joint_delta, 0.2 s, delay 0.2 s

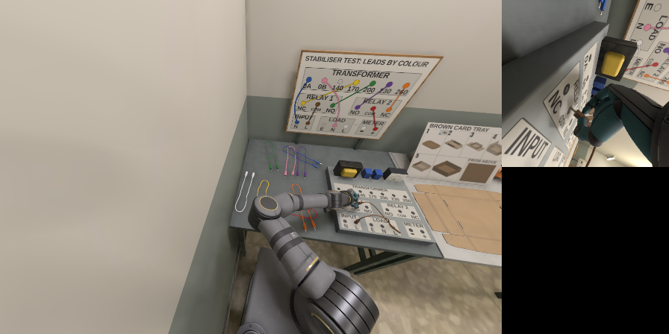R joints -55 94 -68 114 141 12 -109, 494 -204 68, -8 -82 -57, 100 -10 0, 2, tips 14 27 91, 15 47 92, 5 37 53. Torso joints 598. Base. Camera 13 179 765, 62 17 -77, 26 -97 0

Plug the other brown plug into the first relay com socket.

R498490495507491504499498t502512493i503488493m500500500 B500500500
